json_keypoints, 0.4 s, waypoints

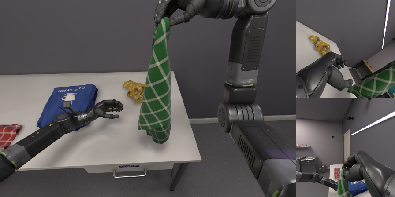R 424 -54 1386, -37 76 -53, 51 65 56, 0, tips 14 44 122, 21 55 125, 4 55 124, -13 51 122, -28 53 109. L 488 114 999, -22 -97 -8, -97 22 0, 48, tips 15 -15 124, 21 -78 125, 4 -78 125, -13 -79 122, -27 -81 109. Base. Head -3 45. Camera 75 -3 1484, 71 -4 -71, -5 -100 0
{"right": {"points": [468.7, -145.5, 1449.5, 418.7, -60.8, 1380.1, 429.0, -47.9, 1391.3], "thumb": [14.4, 44.5, 121.7], "index": [21.2, 55.0, 125.3], "middle": [3.6, 54.7, 123.6], "ring": [-12.6, 51.3, 122.1], "little": [-27.6, 52.8, 109.2]}, "left": {"points": [515.2, 230.7, 1009.2, 455.2, 121.7, 999.4, 521.5, 106.5, 999.2], "thumb": [15.1, -15.2, 124.0], "index": [21.0, -78.2, 125.2], "middle": [3.7, -78.3, 125.0], "ring": [-12.6, -79.0, 121.5], "little": [-27.2, -81.1, 109.4]}, "base": [0.0, 0.0, 0.000], "head": [-0.051, 0.780]}

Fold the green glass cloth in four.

{"right": {"points": [468.1, -146.4, 1449.7, 418.2, -61.5, 1380.4, 428.5, -48.6, 1391.6], "thumb": [16.3, 53.9, 117.9], "index": [20.5, 46.6, 121.8], "middle": [3.8, 53.1, 122.9], "little": [-27.5, 52.8, 109.2]}, "left": {"points": [514.9, 230.8, 1009.8, 454.8, 121.9, 999.5, 521.6, 106.6, 999.3], "thumb": [15.0, -15.5, 124.0], "index": [21.0, -78.6, 125.1], "middle": [3.7, -78.2, 125.0], "ring": [-12.6, -79.5, 121.5], "little": [-27.2, -81.0, 109.4]}, "base": [0.2, 0.1, 0.000]}
